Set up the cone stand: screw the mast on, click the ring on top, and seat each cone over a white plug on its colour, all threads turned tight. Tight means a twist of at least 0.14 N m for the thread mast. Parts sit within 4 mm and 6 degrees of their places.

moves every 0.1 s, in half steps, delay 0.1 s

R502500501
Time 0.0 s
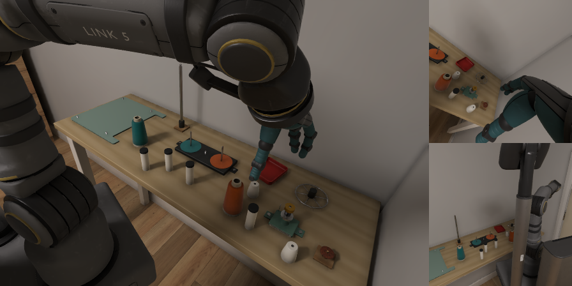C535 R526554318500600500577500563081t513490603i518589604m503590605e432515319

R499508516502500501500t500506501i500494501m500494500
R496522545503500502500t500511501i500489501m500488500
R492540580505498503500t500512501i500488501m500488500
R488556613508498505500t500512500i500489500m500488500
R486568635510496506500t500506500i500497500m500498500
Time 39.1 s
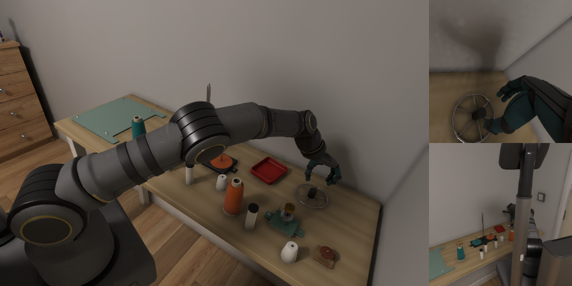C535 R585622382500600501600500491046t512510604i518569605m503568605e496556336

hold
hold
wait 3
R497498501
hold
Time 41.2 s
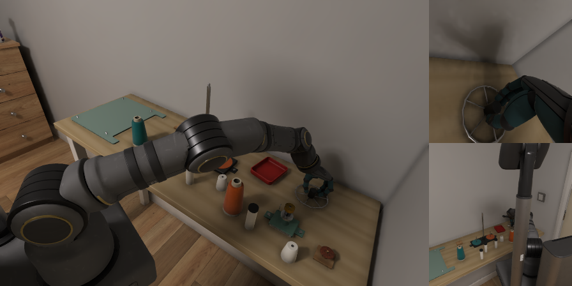C535 R585634382500600500600500492027t513518604i518558605m503557605e498562337

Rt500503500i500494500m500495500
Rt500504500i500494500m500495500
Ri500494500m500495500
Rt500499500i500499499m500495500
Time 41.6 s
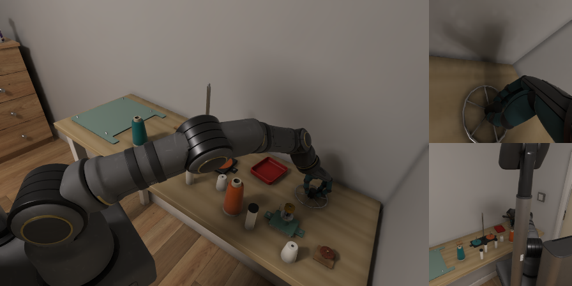C535 R585635382500600500600500492018t513521604i518552606m503551605e498563338

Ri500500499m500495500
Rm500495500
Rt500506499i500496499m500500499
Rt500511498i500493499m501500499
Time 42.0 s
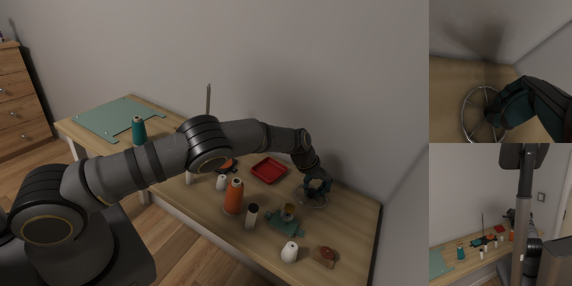C535 R585635382500600500600500492018t513519604i518551605m503547606e498563338

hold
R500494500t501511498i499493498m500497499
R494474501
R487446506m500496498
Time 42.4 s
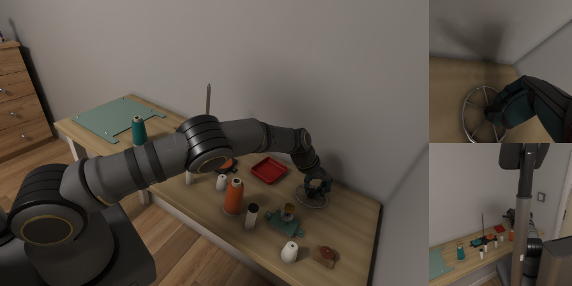C535 R585634382500600500600500492015t513522604i518550606m503548605e498562338

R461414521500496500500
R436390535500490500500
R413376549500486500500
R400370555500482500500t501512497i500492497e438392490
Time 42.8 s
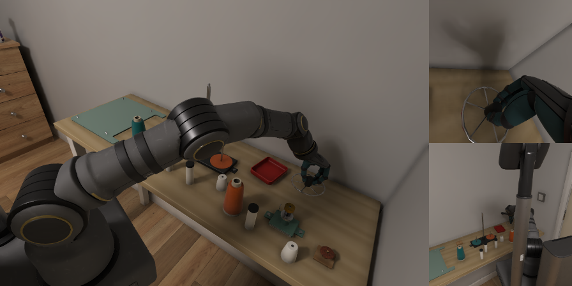C535 R577619386500600500600500496015t513521605i517550606m503548605e493550336

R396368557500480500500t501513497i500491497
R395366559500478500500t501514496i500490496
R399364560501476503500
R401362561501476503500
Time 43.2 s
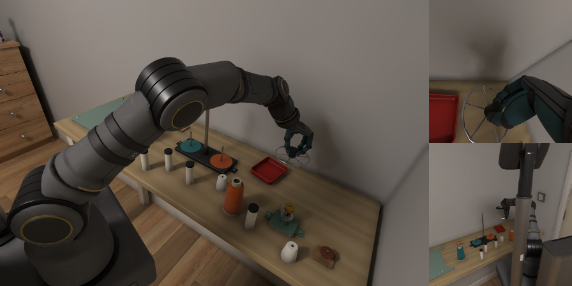C535 R561599395501600500600499507015t513522604i518550605m503548605e483535334

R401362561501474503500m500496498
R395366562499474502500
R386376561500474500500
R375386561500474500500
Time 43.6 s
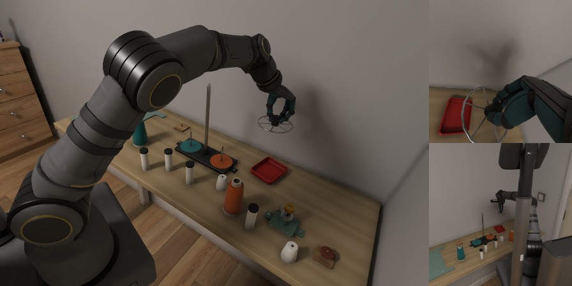C535 R545578405500600500598500520015t512522604i519550605m503548605e475528332

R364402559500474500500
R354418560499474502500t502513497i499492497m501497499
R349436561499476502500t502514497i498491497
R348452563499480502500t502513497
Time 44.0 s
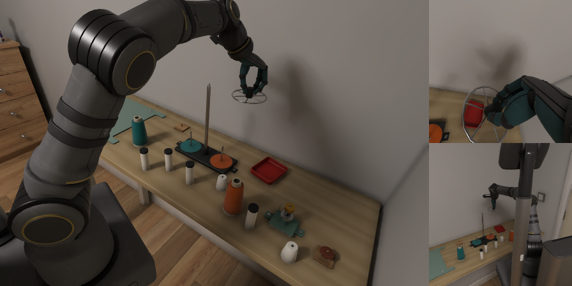C535 R526565413501600500595499532015t513522604i519550605m504548605e468524332

R361474560500482500500t502510498i499493498m500497499
R382492553500486500500
R414502540
R443506528
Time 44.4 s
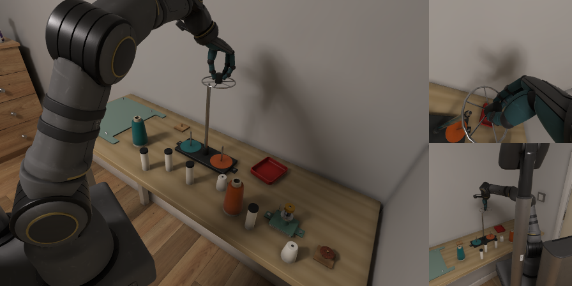C535 R504561422501600500591499541015t514522605i518550606m504548605e461521333

R470504514
R487502506501498503500
hold
hold
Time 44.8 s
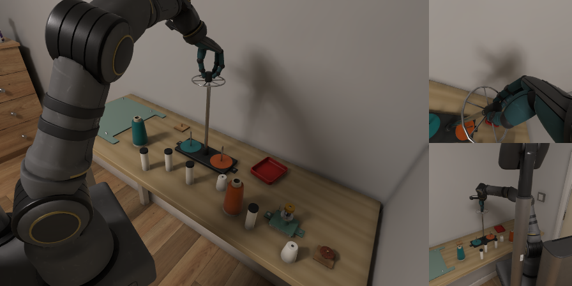C535 R499562425500600500591500542015t514522605i518550606m504548605e460521335

R503500499500500500500
hold
hold
R504504498504500498500
R507508497507500497500
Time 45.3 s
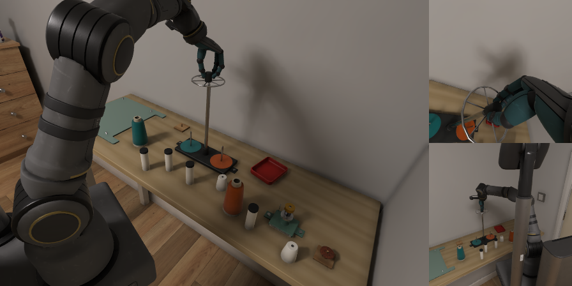C535 R499562425500600500590500543015t514522605i518550606m504548605e460521335

R507512497
R506514499
R504516498
R503516499
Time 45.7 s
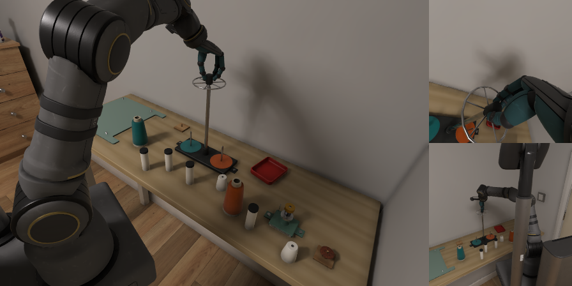C535 R499564425501600503590498543015t514522605i518550606m504548605e459520333

R503512499t500510498i500492497m500498499
hold
hold
R501500498
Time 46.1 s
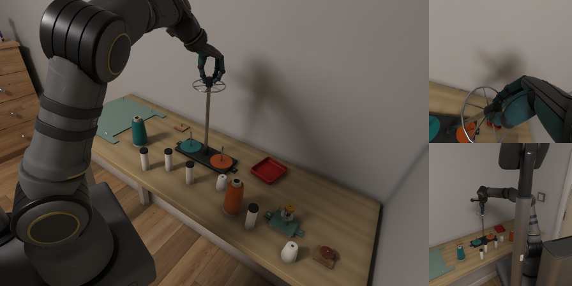C535 R499566425501600503590497543015t513521605i518550605m503548605e459520333

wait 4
R503500499
R504500498
hold
hold
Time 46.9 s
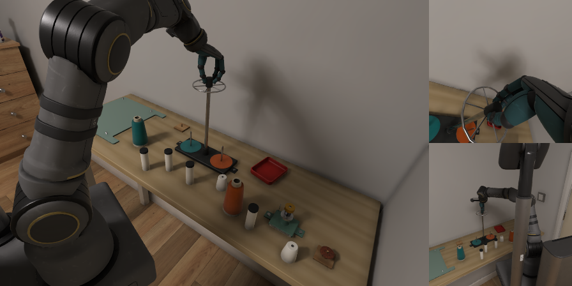C535 R499566425501600503590498543015t513521605i519550605m503548605e459520333

hold
Rt502517495i498488496m500496498
R503502499t503526490i498483492m500493496
R503504499t504528489i498481491m500492496
R504508498t504531487i499478489m501491496
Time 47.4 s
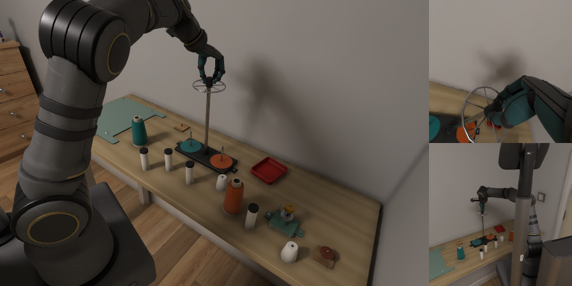C535 R499566425501600503590497543013t513522604i518550605m503547604e459520333

R504512498t504534484i498476488m501491496
R503516499t505537481i495475486m501491496
R503522499500500500500
R504526500
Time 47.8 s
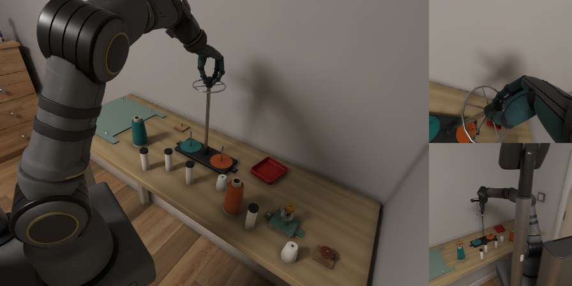C535 R499566425502600503590497543012t513523604i519550605m503546605e459520333

R504530500i497474485
R504532500t505536481i497475487m501489494
R504532500
hold
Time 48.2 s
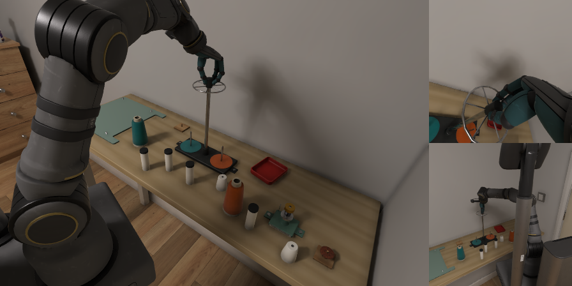C535 R499567425503600504590496543012t513523604i519549605m503546604e459520333

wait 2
R504520500
R504510500
R504502500
R504494500
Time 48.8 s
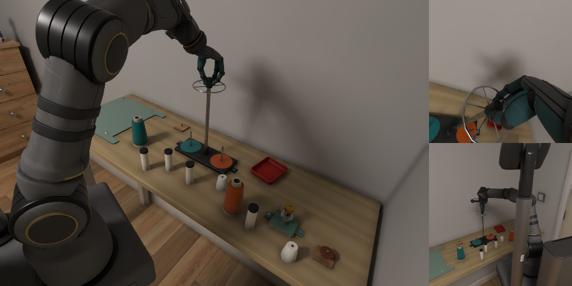C535 R499567425502600504590496543012t512524604i519549605m502546604e459520333

R504494500
hold
hold
R506496499
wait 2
Rt503529488i497481491m501492496
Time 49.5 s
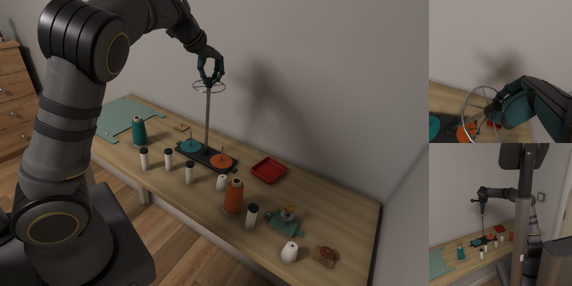C535 R499566425502600503590497543012t512523604i519549605m502546604e459520333

R506494499t501510498i499493498m501497499
R506492499t500499500i499501500m500501500
R503486499i499502500m500502500
R505466496500502500500t500500499i500502500m500503500
R507452485500504500500t500500499i500502500m500503500
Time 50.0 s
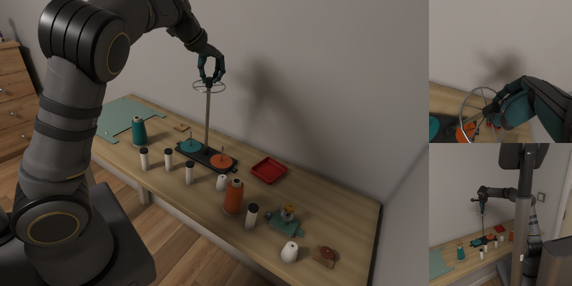C535 R500565425502600503591497542017t513520604i519551605m502547604e459520333

R524470451500512500500t500497500i500506500m500508501
R539504411499518502500t500492501i499511500m500514501
R546552385499528502500t500488501i499515500m500518501
R546590378499534502500t500486500i499516500m501518500
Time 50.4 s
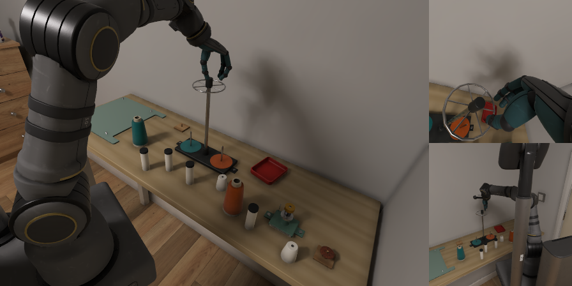C535 R503562417502600503593497537031t513515604i519560606m502558605e456519330

R536620386499536502500t500492500
R530638396498534503500
R522648408498532503500
R519654417496530502500m500501500
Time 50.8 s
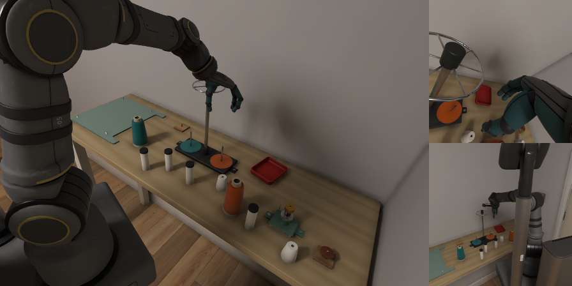C535 R509583398501600502599499517056t513505605i518573606m503573605e447515323

R520658430497532501500
R522660443497534501500
R523650460499530502500
R518632478499524502500
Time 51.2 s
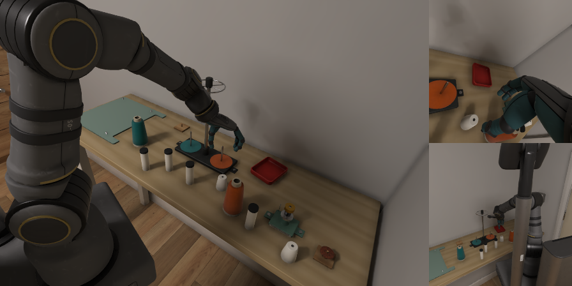C535 R512604389501600500600499502056t513505605i518573606m503573605e453517325

R513600491500516500500
R507568497500510500500
R503536499
R503516499
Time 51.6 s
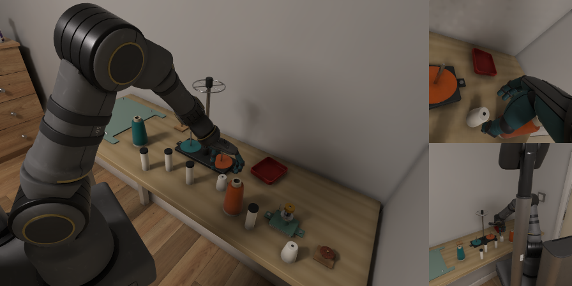C535 R514620387500600500600500492056t513505605i518573606m503573605e465522331

hold
hold
hold
R500514500t500503500i499498500m500497500
R500530500t500505500i499496500m500495500
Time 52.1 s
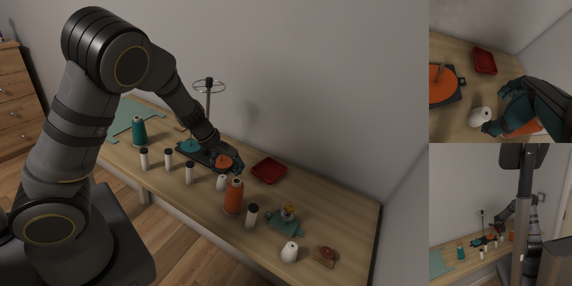C535 R514621387500600500600500492056t513505605i518573606m503573605e466523331

R498546499t500505500i500496500m500495500
R500554500t500504500i500496500m500495500
R501550498t500504500i500496500m500495500
R501542498t500504500i500495500m500495500
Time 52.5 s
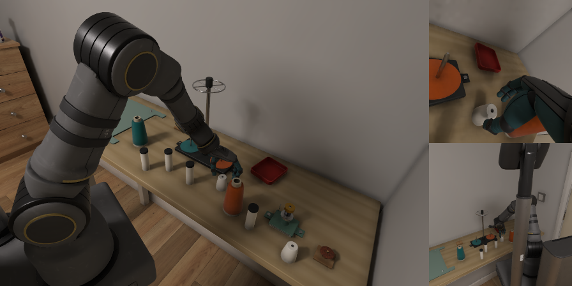C535 R514627387500600500600500492046t513510605i518569606m503568605e469525334

R501526498t500504500i500495500m500495500
R500514500t500504500i500494500m500495500
Rt500504500i500494500m500495500
Rt500504500i500494500m500495500
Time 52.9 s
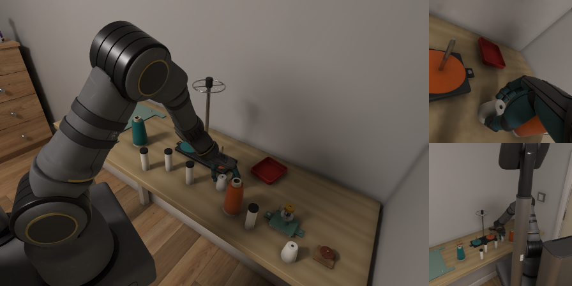C535 R514632387500600500600500492035t513514605i518562606m503562605e472527336

Rt500504500i500494500m500495500
Rt500505500i500494500m500495500
Rt500500499i500499500m500494500
Rt500507499i500495499m500499499
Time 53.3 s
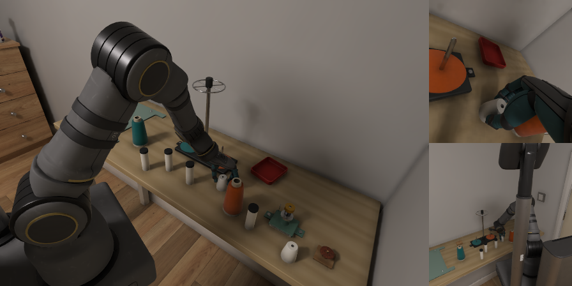C535 R514632387500600500600500492027t513517605i518557606m503556606e472527336

Rt501514497i500492497m500498498
hold
Rm500497499
Ri499492498
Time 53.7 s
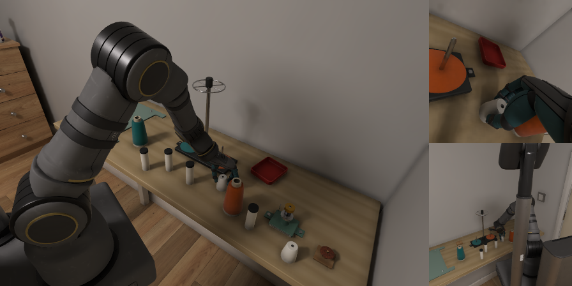C535 R514632387500600500600500492025t513518604i518555605m503556605e472527336

R500494500m501496499
R497474505
R489448514t501513497
R467424538500496500500i500491497
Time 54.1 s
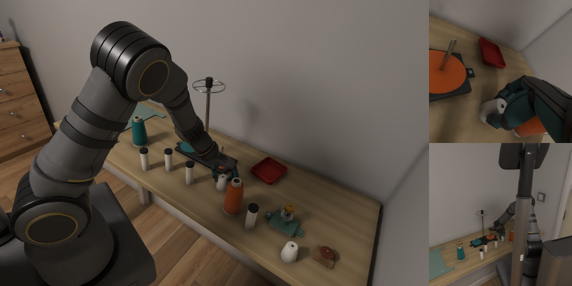C535 R514632387500600500600500492025t513518604i518556605m504556605e471527336

R441408564500492500500t501514497m500495498
R416404589500486500500
R399410602500484500500
R384426607499482502500t501515497i499491498
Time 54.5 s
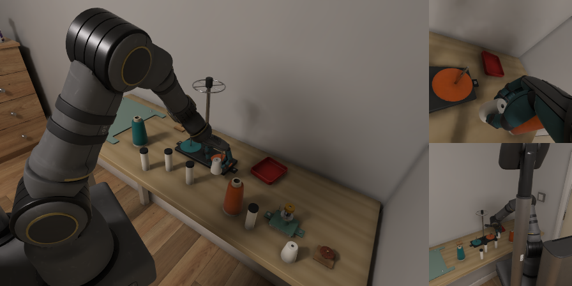C535 R505617397501600500600499496025t513518604i518555605m504556605e463522335

R374444607499480502500
R375464613499478502500t501515496i499490497
R391478621500478500500
R441490624502480501500t502516496i499489497m500495498
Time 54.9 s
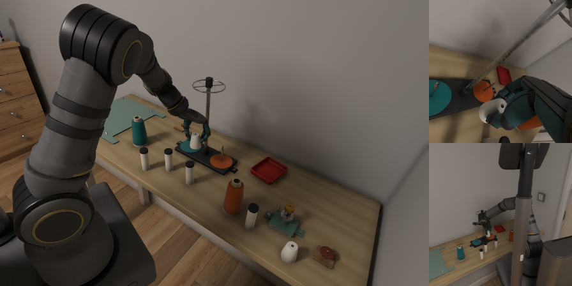C535 R488609412500600500600500506025t513519604i518556605m503556605e461523339

R494496619502484501500
R529508593502488501500
R537516566500490500500
R527518536
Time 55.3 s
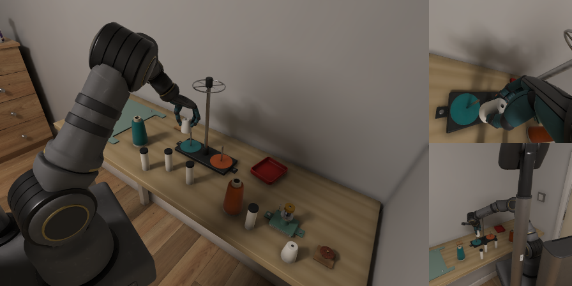C535 R482608431500600500599500515024t513519604i518555606m503556605e464532351

hold
hold
hold
hold
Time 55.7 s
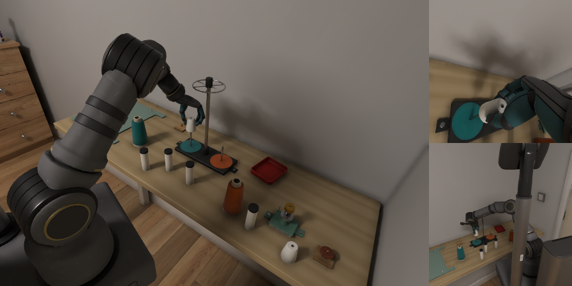C535 R485610435500600499598500518024t513519604i518555606m503556605e466535355

R501506498506500499500
R501514498507500500500
R499524497507500500500
R501532498
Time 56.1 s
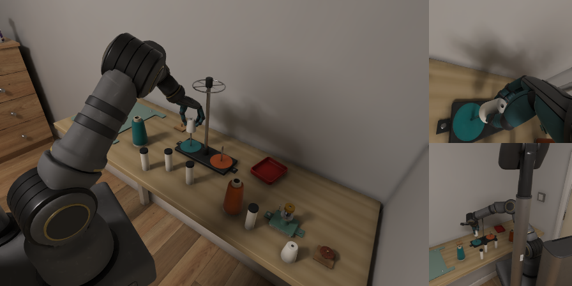C535 R485611435501600502598499518024t513519604i518555606m503556605e466535354

R501546498
R503558499
R501568498
R501570498
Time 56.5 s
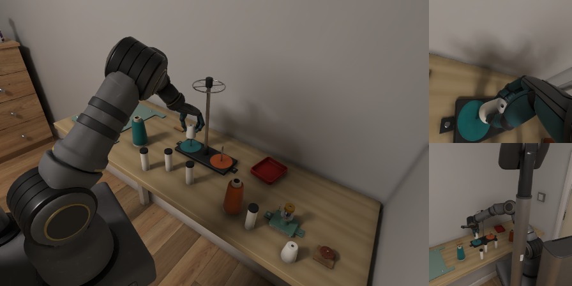C535 R485620435500600503598499518024t513518604i518555605m503556605e467538357

R501560498
R502544501
R503526499
hold
